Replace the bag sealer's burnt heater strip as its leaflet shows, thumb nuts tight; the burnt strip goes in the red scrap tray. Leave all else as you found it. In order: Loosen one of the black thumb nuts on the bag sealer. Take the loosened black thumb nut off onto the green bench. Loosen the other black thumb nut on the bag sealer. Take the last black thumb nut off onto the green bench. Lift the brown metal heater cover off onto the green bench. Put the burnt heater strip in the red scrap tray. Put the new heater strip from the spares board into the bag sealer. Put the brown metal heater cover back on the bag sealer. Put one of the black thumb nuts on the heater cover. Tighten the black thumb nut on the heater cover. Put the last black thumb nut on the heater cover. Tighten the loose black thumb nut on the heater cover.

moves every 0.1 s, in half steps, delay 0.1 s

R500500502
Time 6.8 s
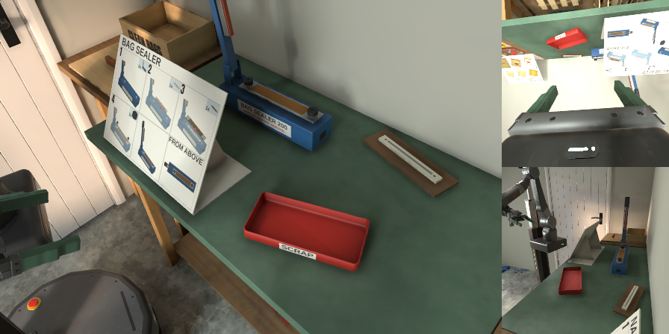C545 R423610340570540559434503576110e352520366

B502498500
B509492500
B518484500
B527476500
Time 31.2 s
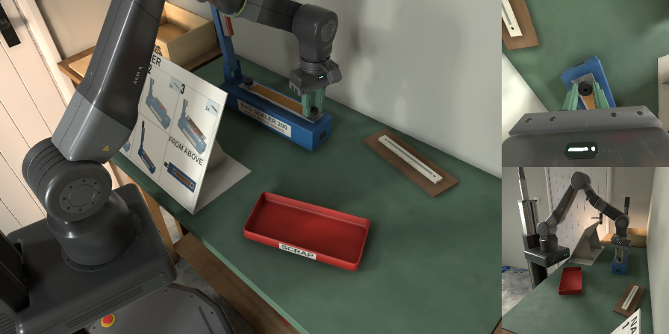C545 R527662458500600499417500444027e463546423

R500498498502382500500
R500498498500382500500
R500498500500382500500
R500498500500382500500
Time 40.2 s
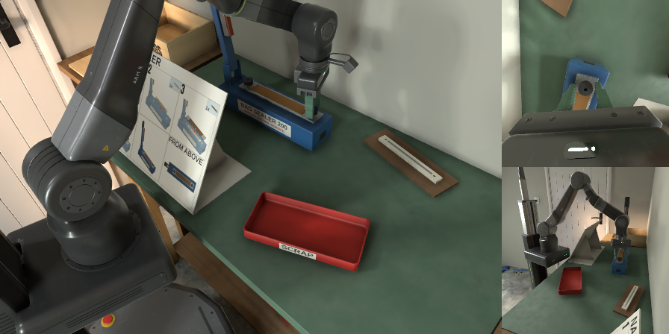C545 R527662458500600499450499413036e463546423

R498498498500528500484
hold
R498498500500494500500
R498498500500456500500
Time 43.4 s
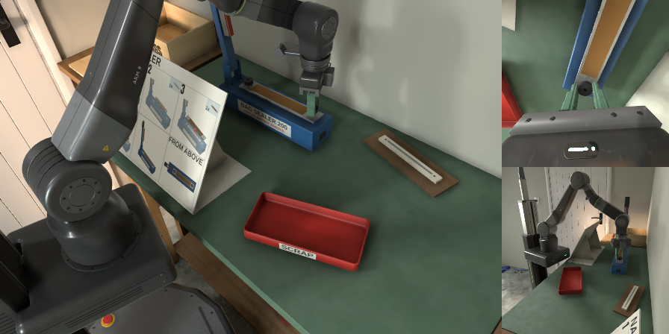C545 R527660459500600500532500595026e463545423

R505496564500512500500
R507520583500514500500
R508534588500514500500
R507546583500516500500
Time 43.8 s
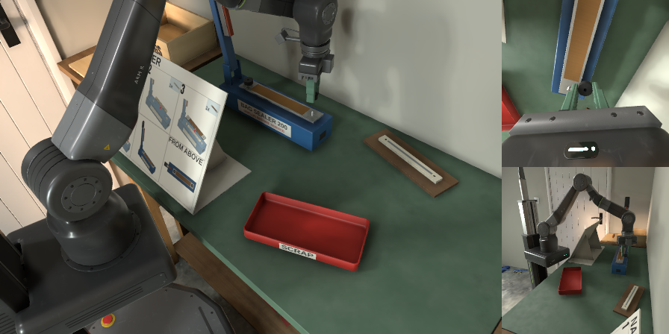C545 R528659471500600500540501592026e463549429

R506552577502516498500
R505562562502514498500
R504566546502514500500
R503562525500512500500
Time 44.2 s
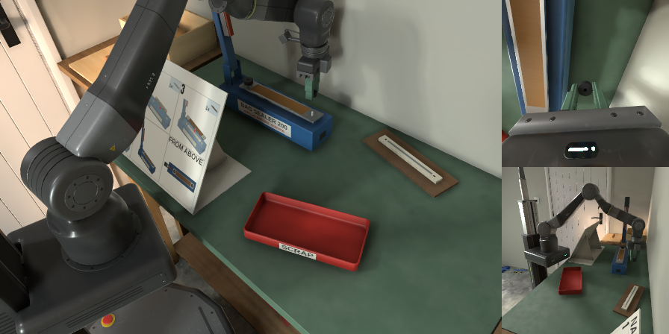C545 R530670488500600499550501587026e467563440

R500550510500508498500
R500536502
R498524498
R501512496
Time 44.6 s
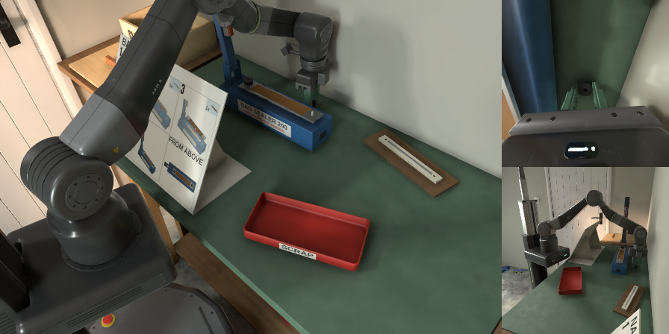C545 R530682492500600499555500583026e469571445

hold
hold
R498500498
R498500498500500500515
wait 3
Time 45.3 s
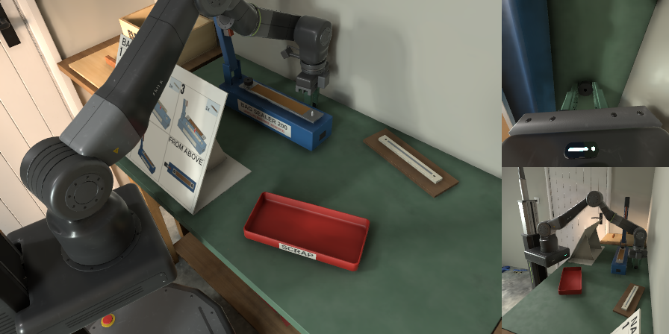C545 R531684491500600500555500583026e469572446

hold
hold
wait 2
R498478498502504500500
R496456499503510503505
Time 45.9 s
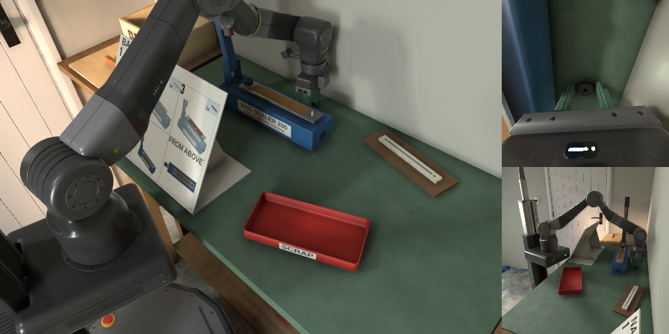C545 R530684491500600500556500583041e469572446

R485432503509524504500
R471420510513540507500
R446424515515550507500
R422440520517552508500
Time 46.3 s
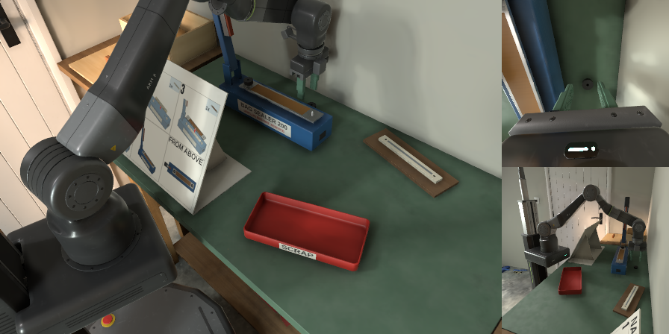C545 R526669493497600507573497568046e466563441

R408454519516552510500
R403464512516552510500
R401468503516552510500
R402468497516552510500
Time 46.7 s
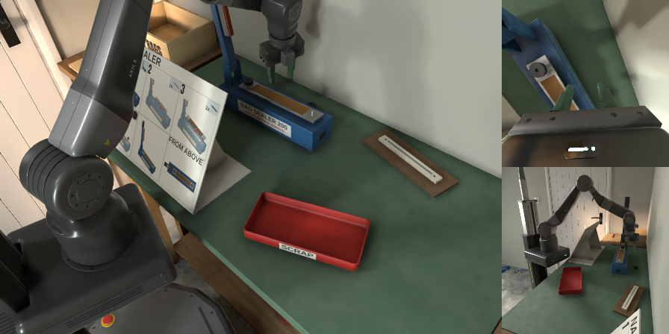C545 R506660497497598521594496534046e454548436

R413472494517546508500
R426476490513540507500
R447482491509530506500
R465486492507518504500
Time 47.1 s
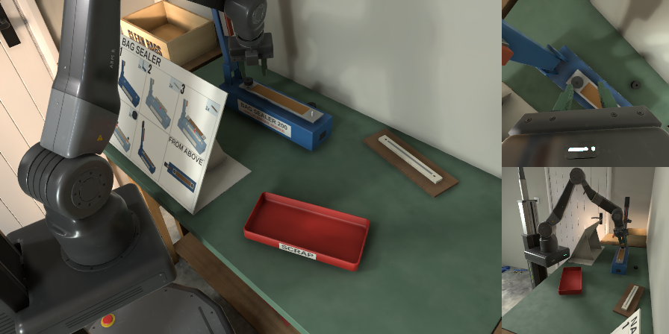C545 R489654496501595532600499501046e441537428

R482494496503508503500
R495496497
hold
hold
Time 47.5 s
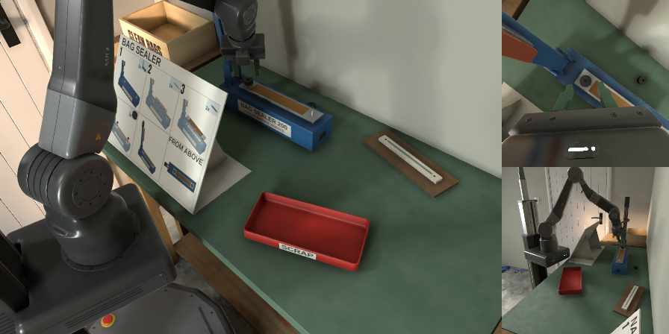C545 R485653496501594534600500495046e438534426

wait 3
R500512508
R500526518
R499532516
R498530508
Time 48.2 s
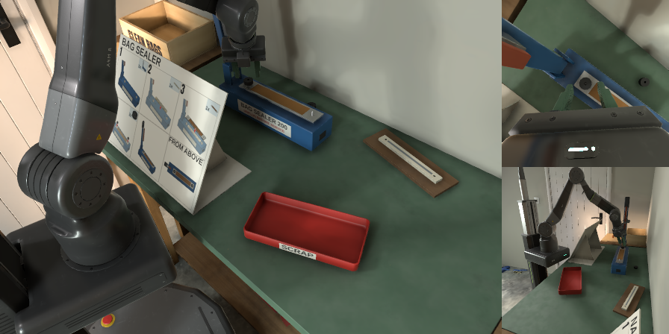C545 R486656498501594534600500495046e439536429

R500524500
R498518498
R498510498
hold
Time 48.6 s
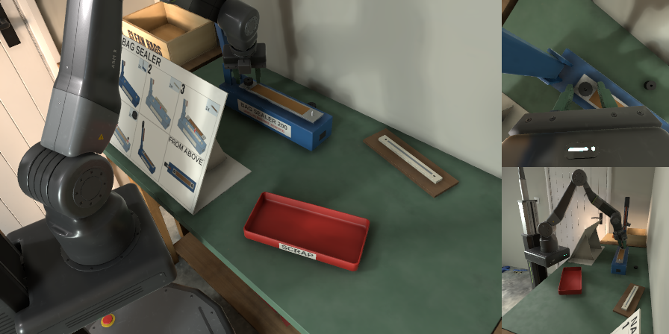C545 R486662499501594534600500495046e441539432

hold
R501498496500500498471
hold
R498498498
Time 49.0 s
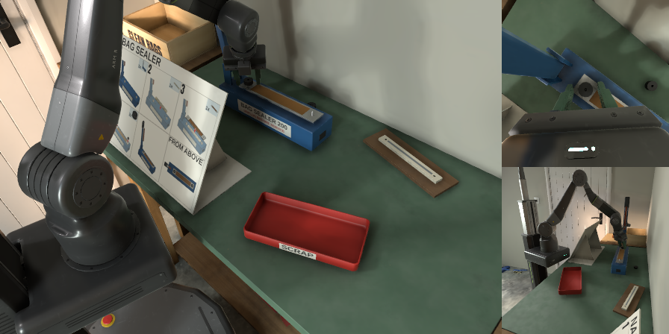C545 R486663499502594534600500495046e441540432

hold
hold
hold
hold
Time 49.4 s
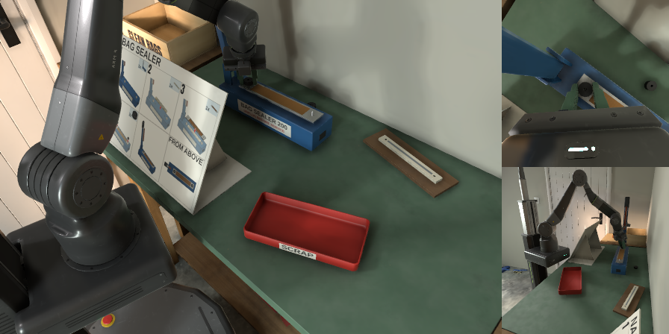C545 R486663499502594534600500495026e441540432

hold
R498498498500462500500
R497498497500422500500
R497498497500404500500
R497498497500396500500
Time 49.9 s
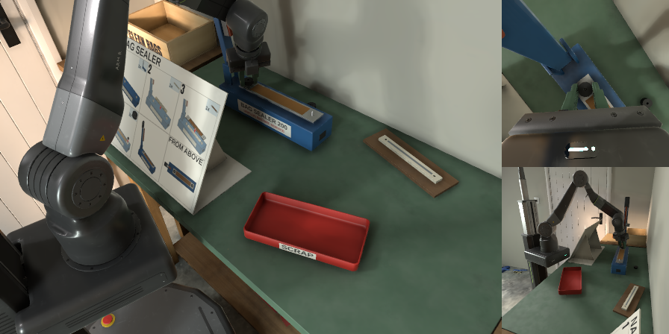C545 R485663499490594532595500532026e444541433

R497498497500390500500
R497498497500388500500
R499496496500416500500
R498498498500458500511
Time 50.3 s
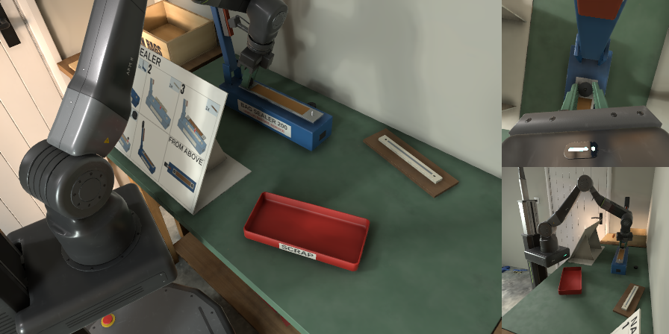C545 R485663498470594514543500590026e450548438

R498498498500486500500
hold
R498498500500530500500
R500498500502578500500
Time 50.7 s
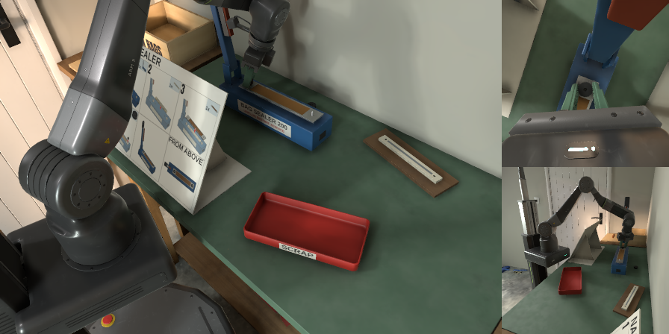C545 R485663499469594512535500594032e451550440

R502498498502610500500
R502496498500618500500
R502496500500612500500
R502498498500602500500
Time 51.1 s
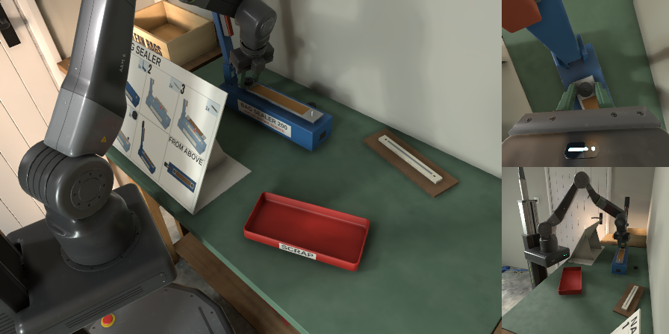C545 R485663499486594531591500541037e446543434

R501498496502594500500
R500498498502586500500
R500498498500578500500
R500498498500572500500
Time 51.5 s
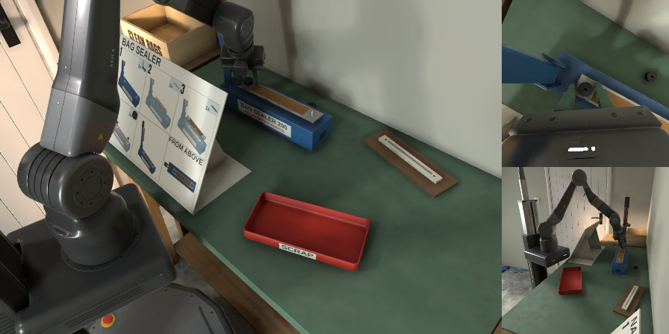C545 R486663499509594533597500474037e439539432

R500498498500550500500
R500498498500524500484
R499500496500508500500
R499498496500500500500
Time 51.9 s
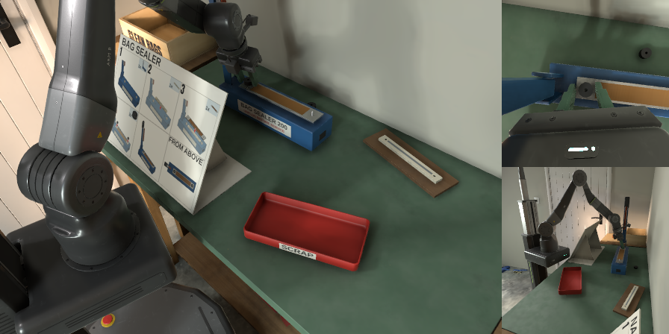C545 R486663499518594529584500447037e436539434

R498498498500474500500
R498498500502444500500
R498498498502428500500
R498498498500420500493
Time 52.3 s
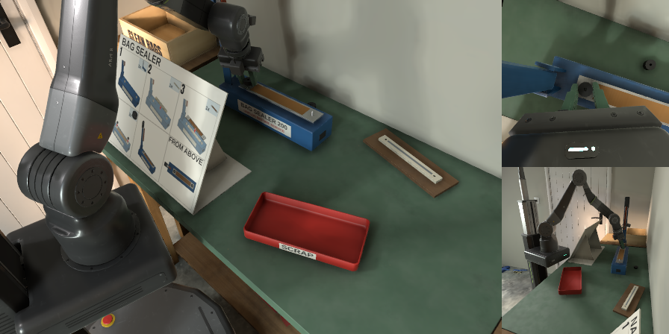C545 R486663499510594533596500471027e437539433

R498498498500414500500
R497498497500406500500
R497498497500396500500
R497498497500386500500
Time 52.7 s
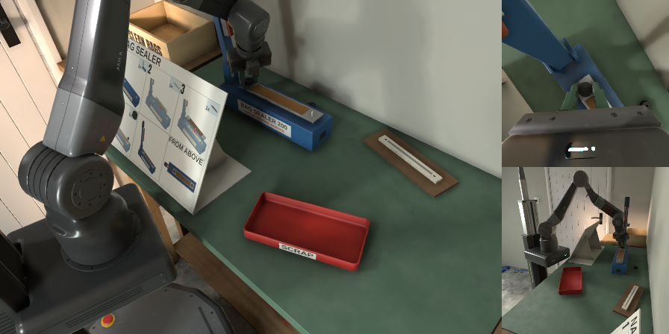C545 R485663499487594532593500537027e444541433

R497498497500382498500
R497498497502392500500
R498498498502432500500
R498498498502472500510
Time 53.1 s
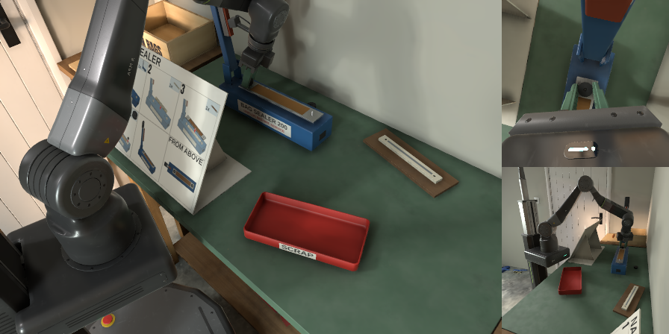C545 R485663498468594513539501592027e451549438

R500498498502492500500
R500498498502508500500
R500498500500552498500
R500498500500596498500
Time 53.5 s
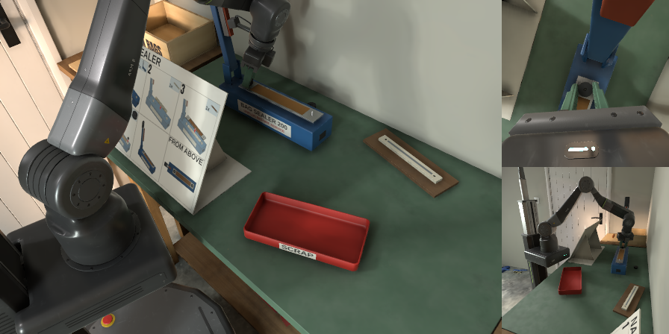C545 R485663499469594513540500592035e451550439

R500496498502616500500
R502496498502616500500
R502498500500608500500
R500498500500598500500
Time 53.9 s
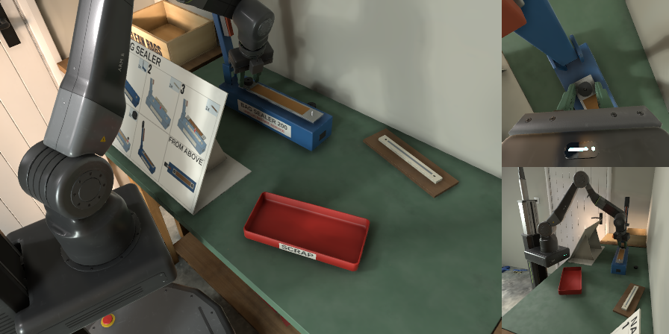C545 R485663499489594532595500532037e446542433

R500498498500590500500
R501498496500582500500
R500498498500576498500
R500498498502562498500
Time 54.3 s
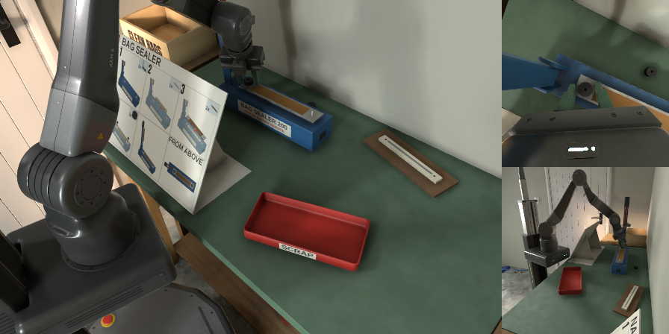C545 R486663499511594532595500467037e438539433

R498498498502536500500
R501498496500514500484
R501498496500504500500
R498498498500488500500
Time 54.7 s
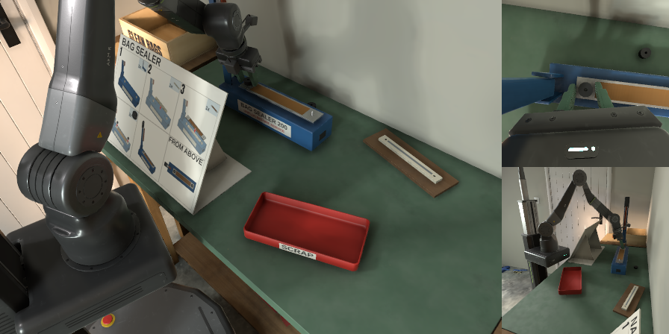C545 R486662499519594529584500446035e435539434

R498498498500458500500
R498498498500434500500
R498498498500424500493
R498498498500418500504
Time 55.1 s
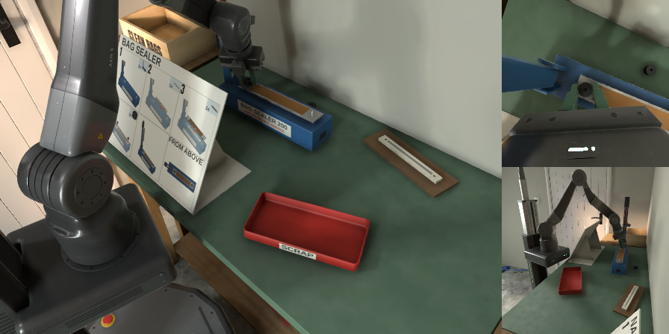C545 R486663499507594533598500478026e438539433

R497498497500412500500
R497498497500402500500
R497498497500390500500
R497498495500384500500
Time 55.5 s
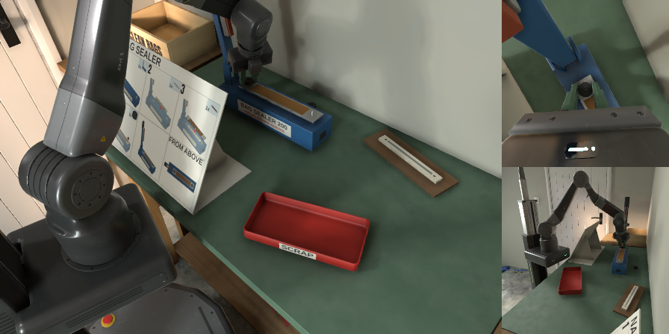C545 R485662499484594530589500546026e445542433

R497498495500382500500
R499498496500410500500
R500498498500454500511
R500498498
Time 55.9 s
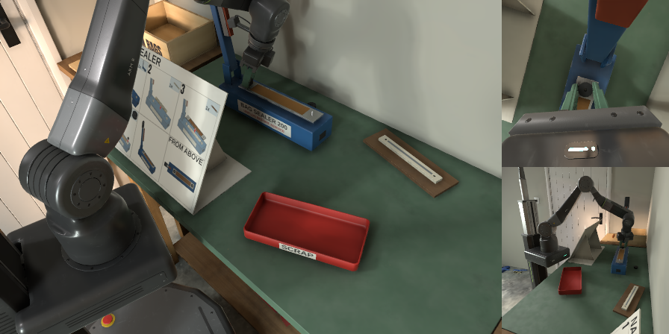C545 R485662499468594512535500594036e451549439

R499500496500496500500
R498500498500530500500
R500498500500578500500
R502496498500608498500
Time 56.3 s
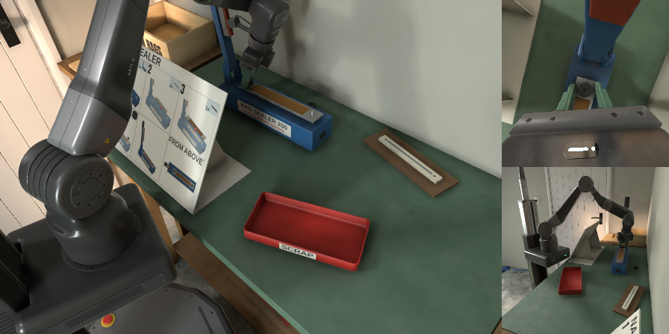C545 R485663499470594516548501588037e451549439

R502496498500618498500
R500498500502612500500
R502498500502602500500
R502498498500594500500
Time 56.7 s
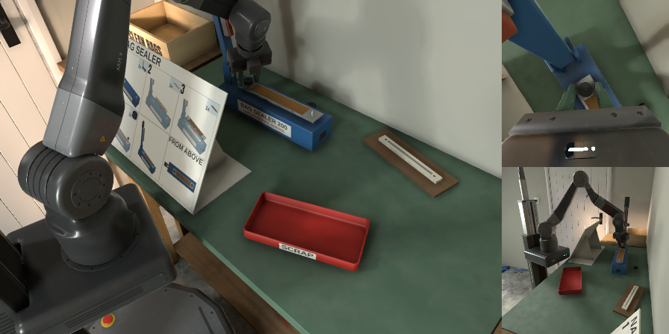C545 R485663499492594533597500523037e445541433

R500498498500586500500
R500498498500578500500
R501498496500572500500
R498498498500550500500
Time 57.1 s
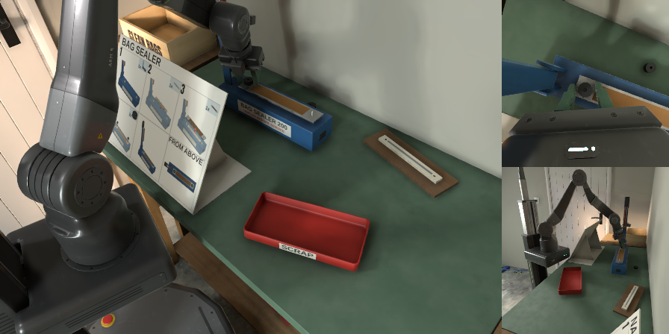C545 R486662499513594531592500462037e438539433

R498498498502524498484
R501498496500508498500
R501498496500502500500
hold
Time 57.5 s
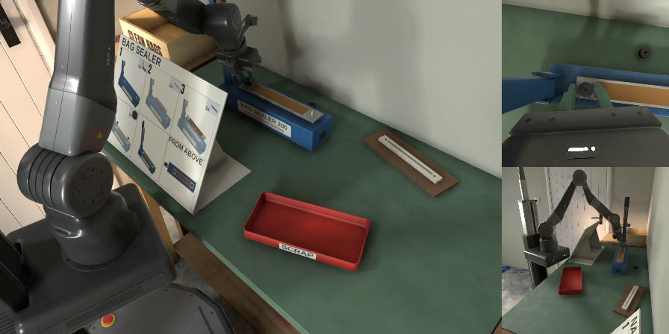C545 R486662499519594529584500446027e435539434

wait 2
R498498498500500500493
hold
R498498498500500500504
hold
R498498498500498500500
R498498498500474500500
R498498500500444500500
R498498498500428500500
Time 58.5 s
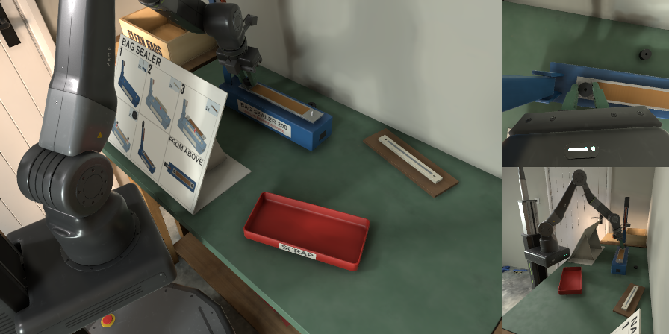C545 R486662499516594530588500453027e436539434

R498500498500420500500
R497500497500414500500
R497500497500408500500
R497500497500396500500
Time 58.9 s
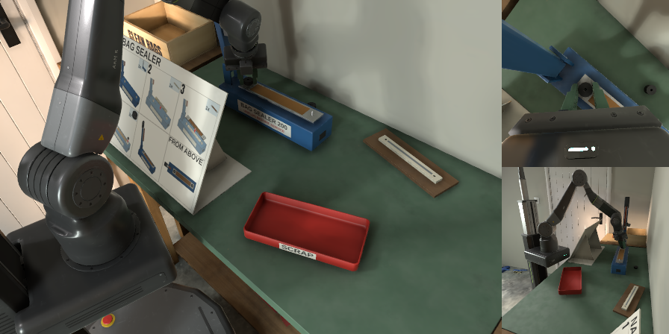C545 R485662499496594534600500510027e442540432

R497500497500386498500
R497500495500382498500
R499500496502392500500
R498498498502432500500
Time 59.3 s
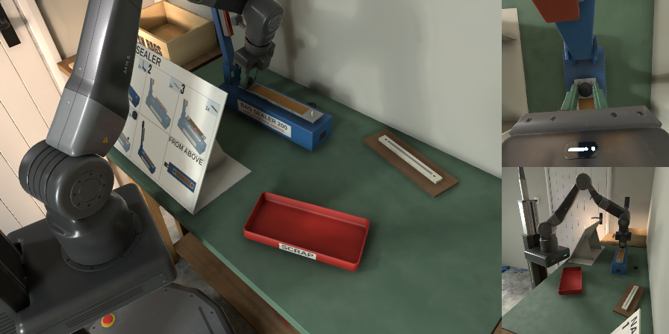C545 R485662499473594520560501580027e449547437

R500500498502472498510
R500500498500492498500
R500500498500510500500
R500500500500554500500
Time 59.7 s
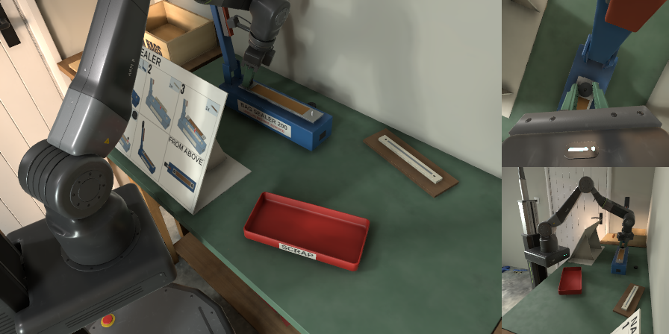C545 R485662498468594511532500595027e451550440

R502500500500596498500
R500496498500616498500
R500496498502616500500
R500498498502608500500
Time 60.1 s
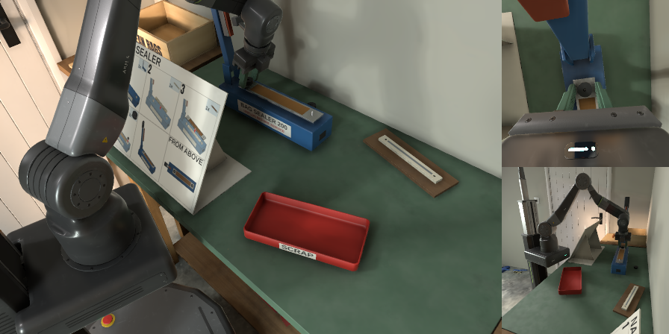C545 R485663499480594527580500560037e447544434

R502498498500598500500
R502496498500590500500
R500498498500582500500
R500498498500576500500
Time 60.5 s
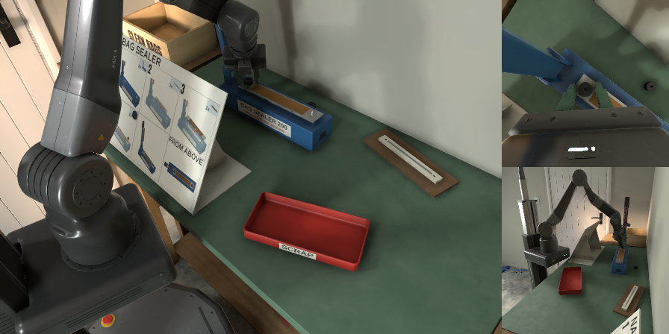C545 R486662499504594534599500489037e440539432

R500498498500562500500
R498498498502536500500
R498500498502514500484
R501498496500504500500
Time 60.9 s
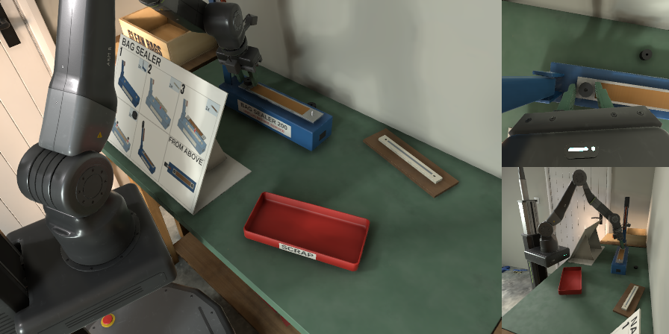C545 R486662499518594529585500448037e435539434

R501498496500488500500
R498498498500458500500
R498498498500436500500
R498498500500426500500
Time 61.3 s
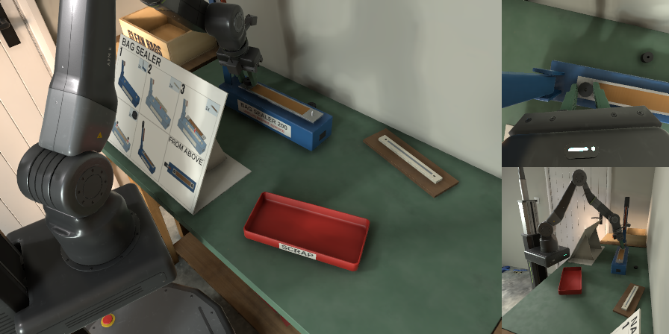C545 R486662499514594531591500459027e437539433

R498498498500416500500
R497498497500410498493
R497498497500402498500
R497498497500392500500
